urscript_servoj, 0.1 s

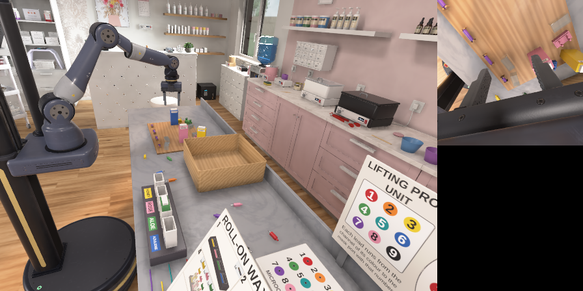R joints -20 44 62 0 74 -56, 576 183 221, 0 -1 -100, 97 -25 0, 64. Torso joints 581. Base. Camera 340 -1093 645, 35 81 -47, 93 -36 7
servoj([-0.3413, 0.7718, 1.0817, -0.0055, 1.2898, -0.9723])
rq_move(106)
set_torso([0.581])
set_base([0.000, 0.000, 0.0000])

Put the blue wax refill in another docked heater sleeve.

servoj([-0.4270, 0.8822, 0.9257, 0.0055, 1.3315, -0.9855])
set_base([0.000, 0.000, -0.0002])
